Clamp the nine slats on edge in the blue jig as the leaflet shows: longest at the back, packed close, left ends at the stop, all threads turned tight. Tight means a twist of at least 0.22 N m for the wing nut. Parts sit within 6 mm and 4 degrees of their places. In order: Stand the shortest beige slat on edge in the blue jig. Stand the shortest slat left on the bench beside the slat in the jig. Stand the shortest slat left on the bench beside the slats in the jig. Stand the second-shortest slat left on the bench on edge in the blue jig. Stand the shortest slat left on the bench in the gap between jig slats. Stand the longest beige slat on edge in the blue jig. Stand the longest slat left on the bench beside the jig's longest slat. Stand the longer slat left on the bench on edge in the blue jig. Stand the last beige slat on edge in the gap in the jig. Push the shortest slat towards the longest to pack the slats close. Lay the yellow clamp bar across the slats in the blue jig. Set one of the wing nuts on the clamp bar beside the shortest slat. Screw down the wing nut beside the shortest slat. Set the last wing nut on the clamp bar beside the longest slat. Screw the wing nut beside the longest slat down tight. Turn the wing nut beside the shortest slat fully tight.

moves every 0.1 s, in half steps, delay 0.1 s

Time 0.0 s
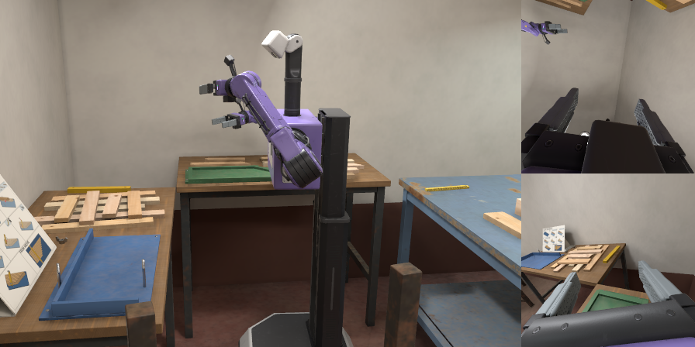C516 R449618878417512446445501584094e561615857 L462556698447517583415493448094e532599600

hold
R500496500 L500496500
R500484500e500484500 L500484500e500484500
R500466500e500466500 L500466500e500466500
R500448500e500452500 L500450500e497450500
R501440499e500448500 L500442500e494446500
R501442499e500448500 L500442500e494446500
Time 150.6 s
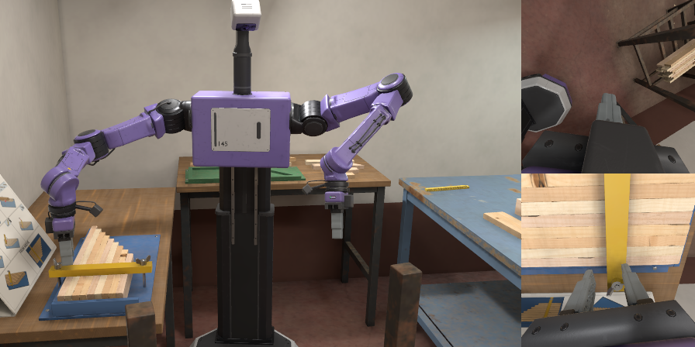C516 R371658571500600501530501404043e366597656 L559651597501594467463470412000e609551662

R468508487499494501500
R487514491
R498516493
R501512496
R501506499
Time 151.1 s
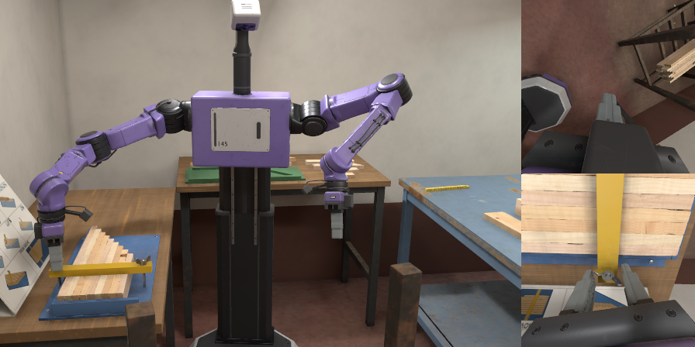C516 R366660568500600500533500406044e370597651 L559650597501594467463470412000e609551663

hold
hold
R500500500500500500460
R500500500500500500460
R501500501500500500474
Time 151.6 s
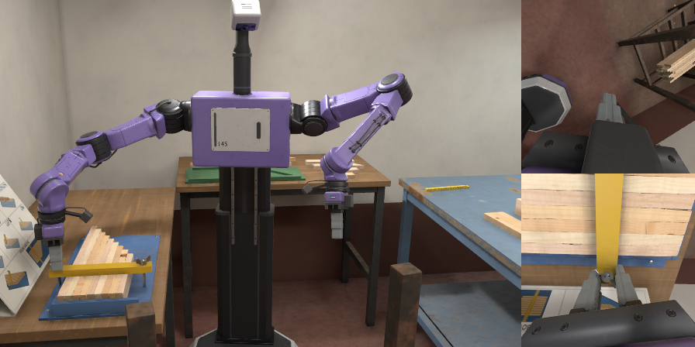C516 R366661568500600501533501406017e370597651 L559650597501594467463470412000e609551662

hold
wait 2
R501498499500544500500
R501498499500590500500
R501498499500618500500e506514500
R501498499500624500500
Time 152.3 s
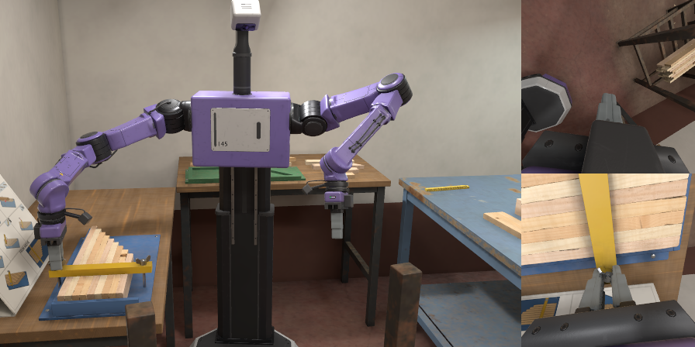C516 R366661568500600501509501400017e370597651 L559650597501594467463470412000e609551662

R501498499499626501500
R500498497499628501500
R500498497499628501500
R500498497499626501500
R500498497499626501500
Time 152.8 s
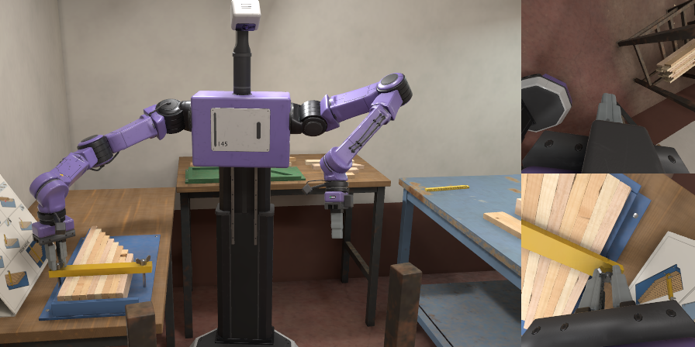C516 R366661569500600501422501438017e371600652 L559650597501594467463470412000e609551663

R500498497499628501500e499500501
R498498496499630501500
R498498496499626501500
R500500500500486500500
hold
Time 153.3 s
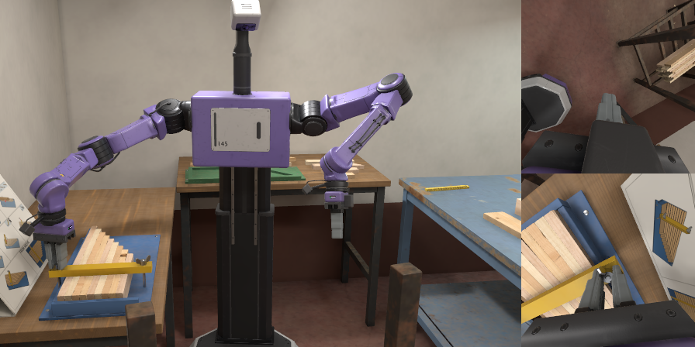C516 R366661568501600500404500529017e371601652 L559650597501594467463470412000e609551663

hold
hold
R500500500
R500500500500498500527
hold
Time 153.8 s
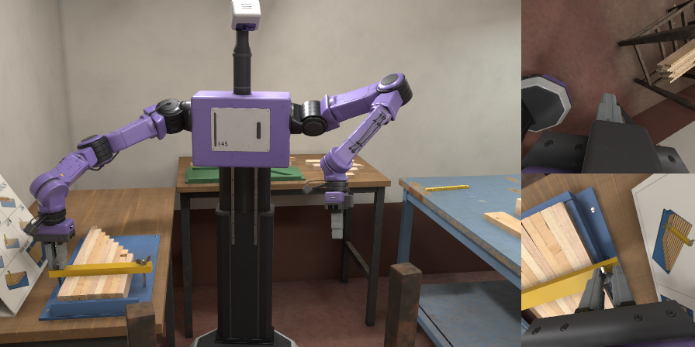C516 R366661568500600501400500505017e371600652 L559651597501594467463470412000e609551662

hold
hold
R500496500500500500510
R503476500e499498501
R508452500500504500500
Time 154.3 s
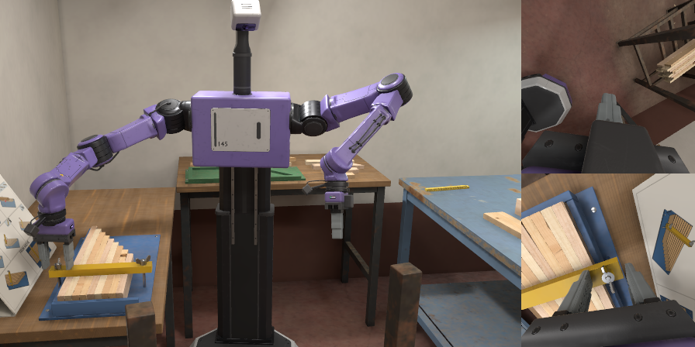C516 R366661568500600501400500505054e371600652 L559651597501594467463470412000e609551663

R538448497500514500500
R573460496500526500500
R605484503500534500500
R618498510500540500500
R621504518500540500500e513528498
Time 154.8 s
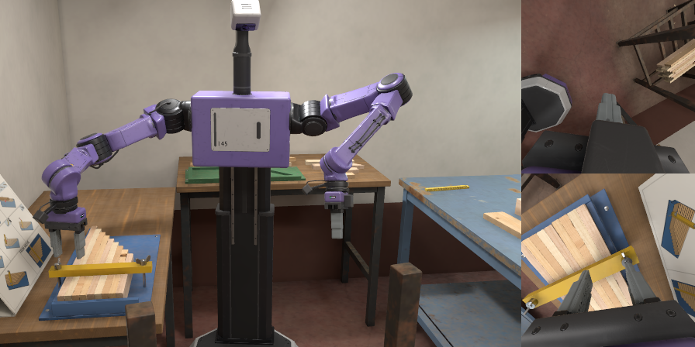C516 R375652568500600500401500515054e370599652 L559650597501594467463470412000e609551662

R623500519500540500500e518528492
R623496522501538499500e522526488
R623496522501536499500e526522483
R620508522500534500500e532528483
R611524520500530500500e536534484
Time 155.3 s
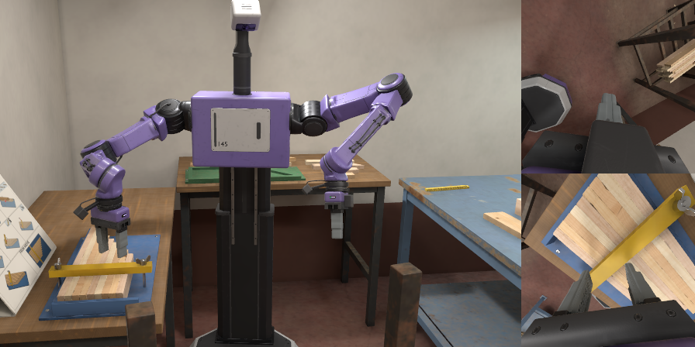C516 R406652572500600500412500548054e374604650 L559650597501594467463470412000e609551663

R580540516500522500500
R546548509501512499500
R517536505
hold
R500504500
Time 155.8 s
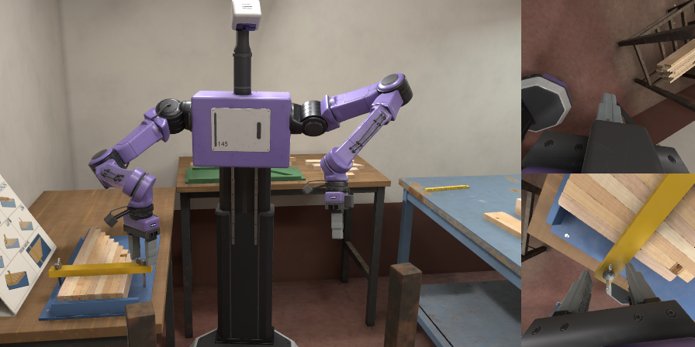C516 R423660575500600500421500561054e381611648 L559651597501594467463470412000e609551663

R500502500500500500460
R500500500500500500460
R500500500500500500460
R500500500500500500480
hold
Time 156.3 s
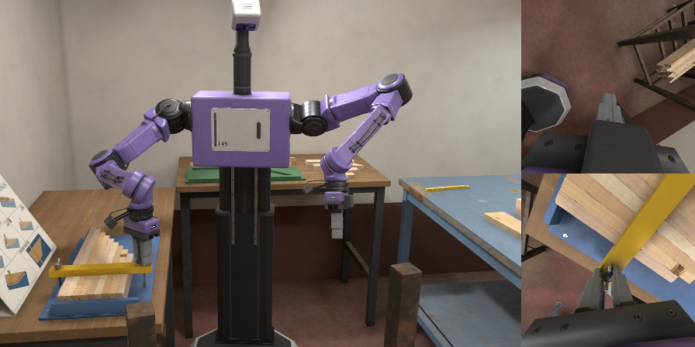C516 R423661576500600500421500561017e381611648 L559650597501594467463470412000e609551662

hold
R501500499500546500500
R501500499500590500500
R501500499500620500500e503508503
R501500499500626500500e500500500
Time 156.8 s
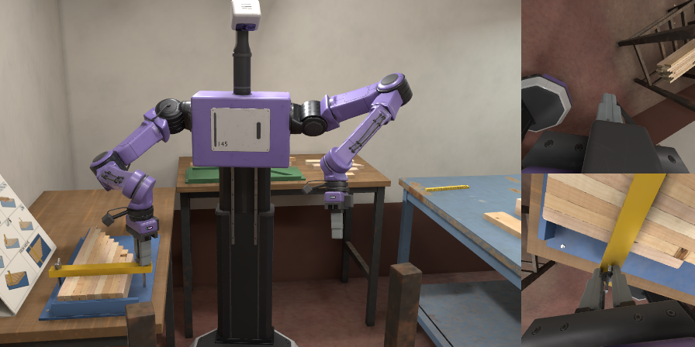C516 R423661576500600501446500584017e381613648 L559650597501594467463470412000e609551663

R501500499499628501500e499498501
R501500499499628501500e501502501
R501500499500628500500e501504501
R501500499500628500500e501502501
R500500500500628500500e499500501
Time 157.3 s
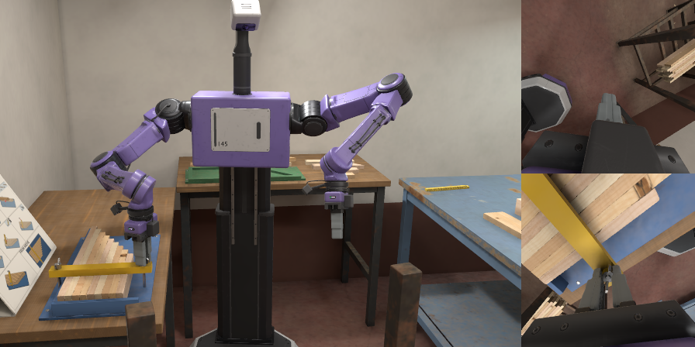C516 R423661575500600500532500595017e382613648 L559651597501594467463470412000e609551662

R500500500500624500500
R500500500500598500500
R501500501500570500500
R501500501500550500500
R501500501500544500500
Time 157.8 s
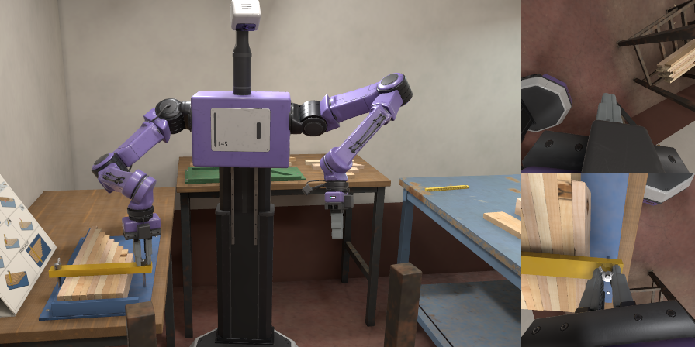C516 R423661575500600500593500536017e382615648 L559651597501594467463470412000e609551663

R501500501500542500500
R501500501500544500500
R501500501500544500500
R501500501499542499500
R501500501499540499500
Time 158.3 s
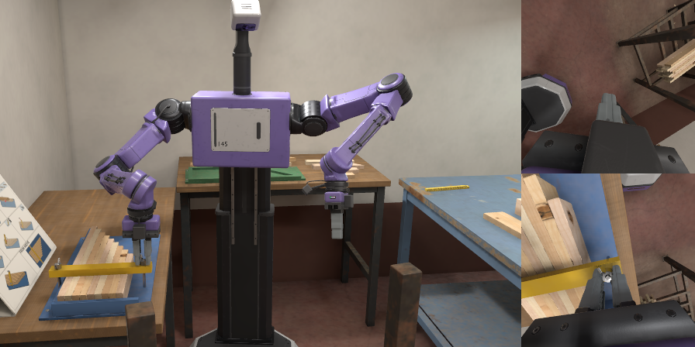C516 R422661575499600500600501507017e384616649 L559651597501594467463470412000e609551662

R501498501499540499500e522528506
R503498500499540499500e534542510
R503498500500540500500
R503496500501536499500
hold
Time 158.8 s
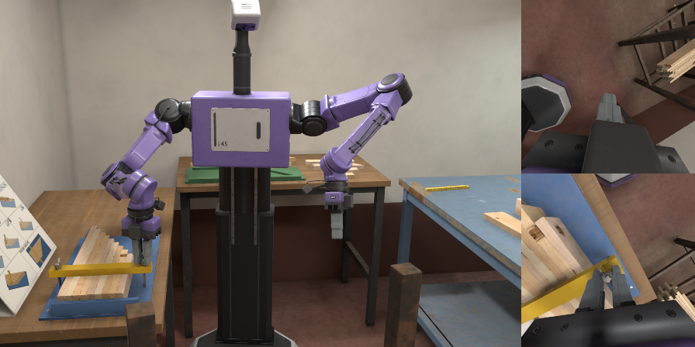C516 R422661575499600500597501476017e388622650 L559651597501594467463470412000e609551662

hold
hold
R503496500500504500537
hold
hold
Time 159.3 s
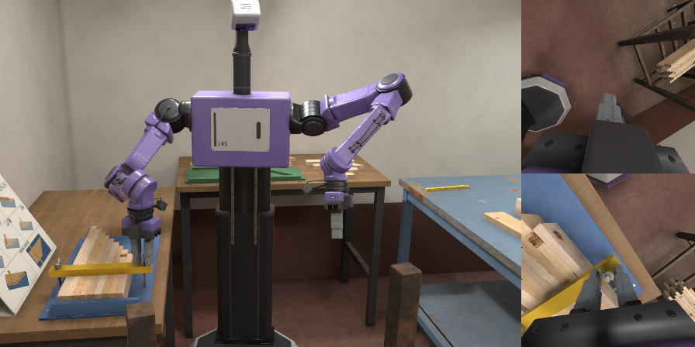C516 R423660575499600500595501469041e391624650 L559650597501594467463470412000e609551662

R500500500
R497502500501498499500
R499502501499466499500
R499502501499424499500
R501500501499392499500
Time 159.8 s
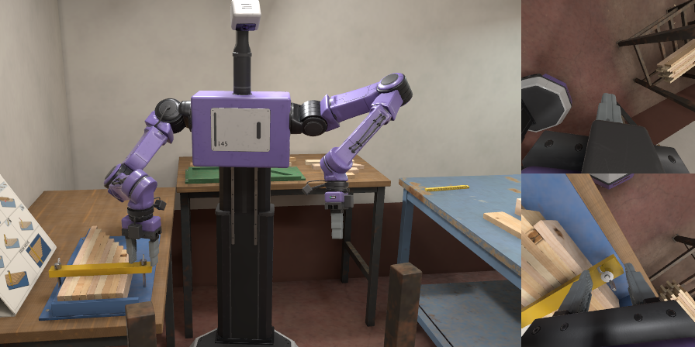C516 R423661575500600500597500474054e391624650 L559651597501594467463470412000e609551662

R500500500500380500500e461454489
R500500500500378500500e455442487
R497500500500380500500
R499500501501380499500
R500498500500378500500
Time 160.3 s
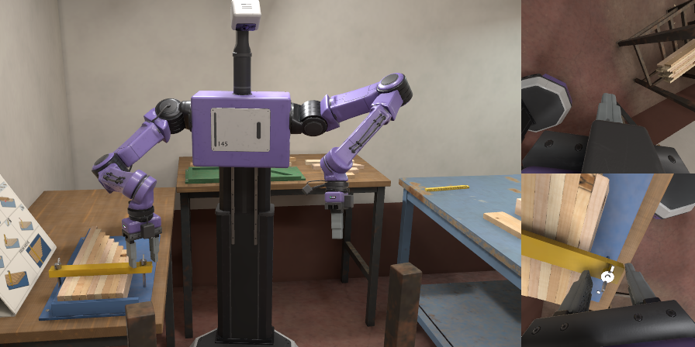C516 R423661575500600500573500569054e383615649 L559651597501594467463470412000e609551662

R500498500500378500500
R500498500500378500500
R500500500500378500500
R500500500500378500500
R500500500500378500500
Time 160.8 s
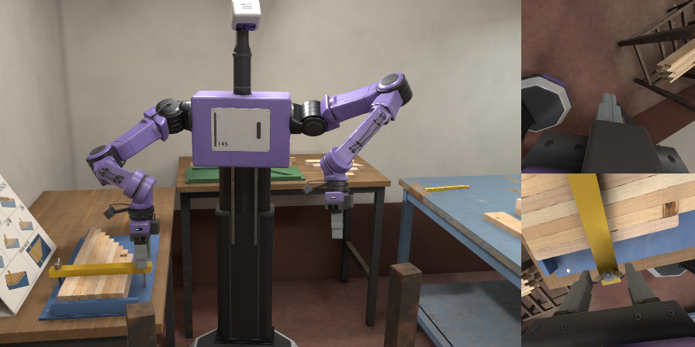C516 R423661575500600500483500599054e379607647 L559651597501594467463470412000e609551662

R500500500500378500500e493480496
R500500500501378499500
R500500500500380500500
R499498501500414500500
R499498501500456500500
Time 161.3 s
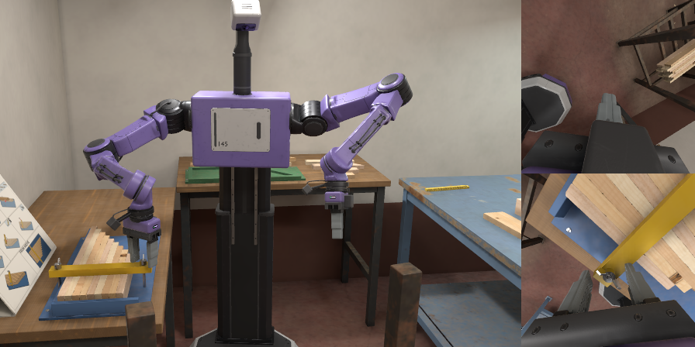C516 R423661575500600500409500543054e377602646 L559651597501594467463470412000e609551663

hold
R500500500500498500460
R501500499500500500460
R501500499500500500460
R500500500500500500479
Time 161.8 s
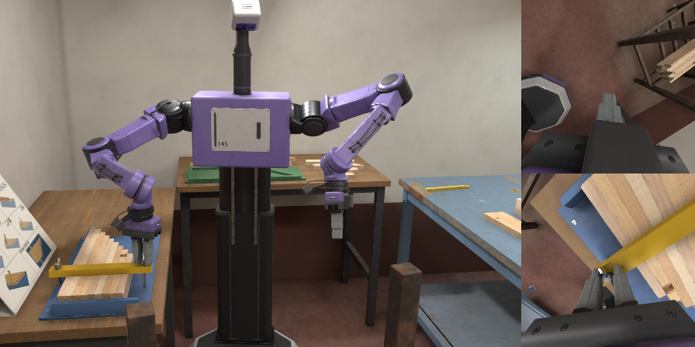C516 R422661576500600500405500532017e377601645 L559650597501594467463470412000e609551663

hold
hold
R503500500500546500500
R503500500500592500500e506522505
R503500500500624500500
R503500500500624500500
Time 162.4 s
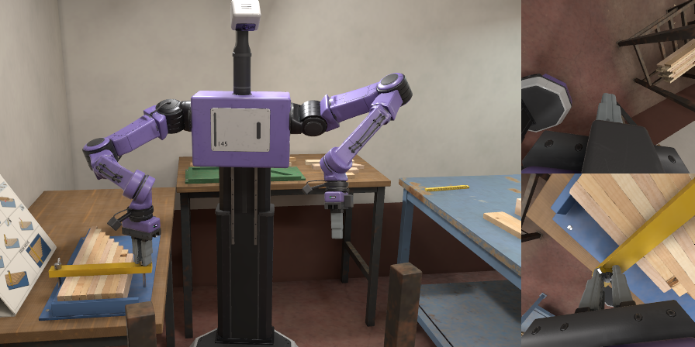C516 R422661576500600500410500544017e377602646 L559650597501594467463470412000e609551662

R503500500500602500500
R503500500500574500500
R503500500500556500500
R503500500500550500500
R500500500500492500500
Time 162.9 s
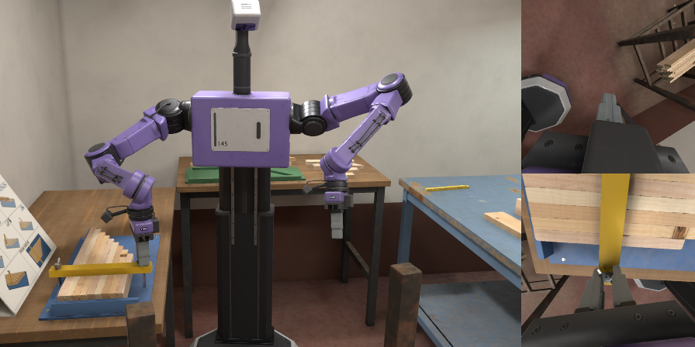C516 R422661576500600500465500594018e378605647 L559650597501594467463470412000e609551662

hold
hold
hold
hold
R500500500500506500537
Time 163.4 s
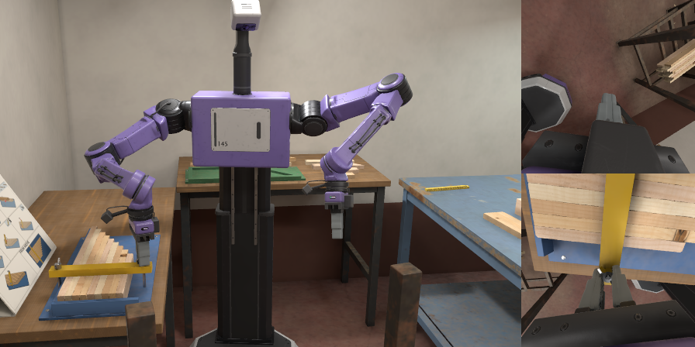C516 R423661576500600500459500591017e378605647 L559651597501594467463470412000e609551662

hold
hold
hold
hold
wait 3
R500488500
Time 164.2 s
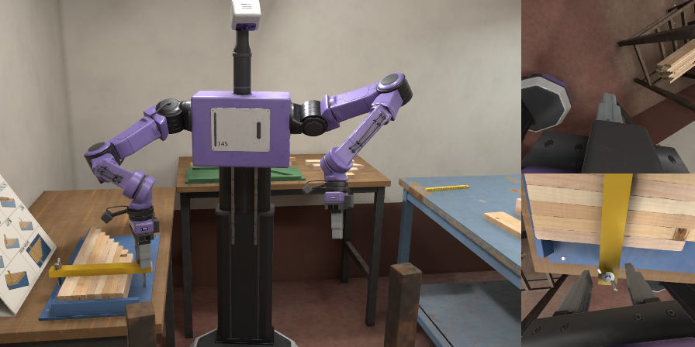C516 R422661576500600500461500592054e378605647 L559651597501594467463470412000e609551662

R501468501
R504442504494500500500
R506420511486500501500
R518414516477500501500
R535422518470500500500e477490520
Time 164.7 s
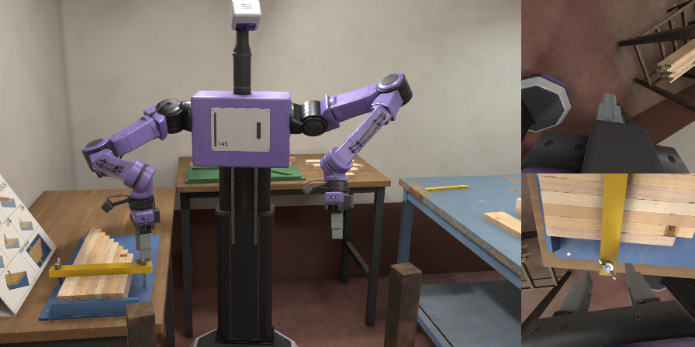C516 R423652576500600496462503592054e375601647 L559651597501594467463470412000e609551662

R546440518470500500500e488500513
R546458515474500498500e496506507
R534472507482500500500
R519488503
hold
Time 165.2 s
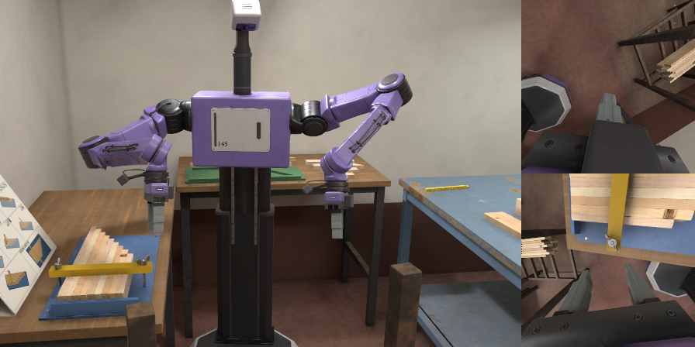C516 R431639580500597477462521590054e372600650 L559650597501594467463470412000e609551663

hold
hold
L500500500500500500540
L500500500500500500540
L500500500500500500540
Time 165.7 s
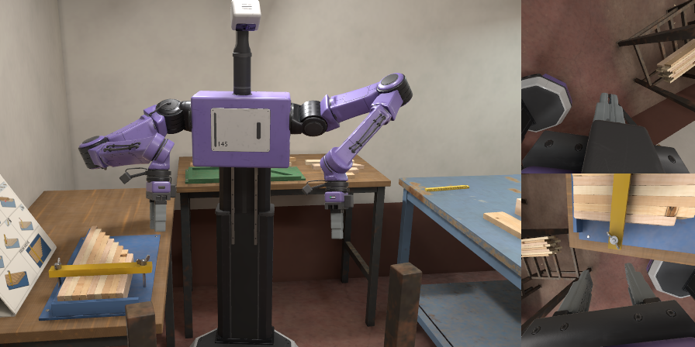C516 R433638580500597474462524589054e372600650 L559651597501594467463470412019e609551663

L500500500500500500520
hold
hold
hold
hold
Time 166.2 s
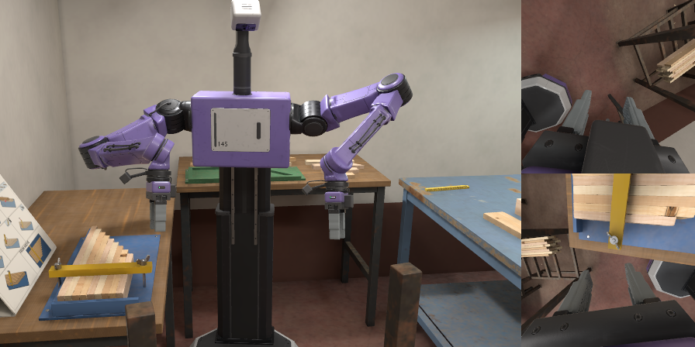C516 R433638580500597474462524589054e372600650 L559651597501594467463470412054e609551662

hold
hold
hold
hold
hold
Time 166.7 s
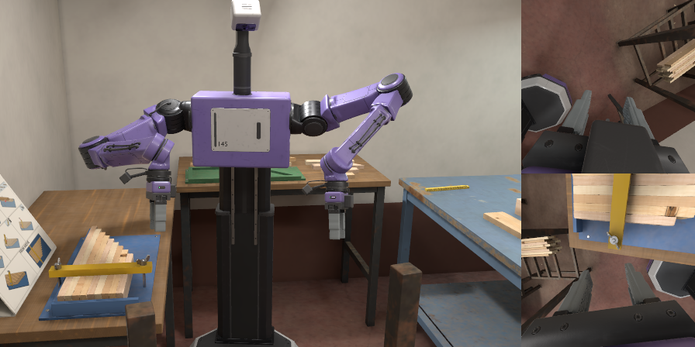C516 R433638580500597474462524589054e372600650 L559651597501594467463470412054e609551662

done
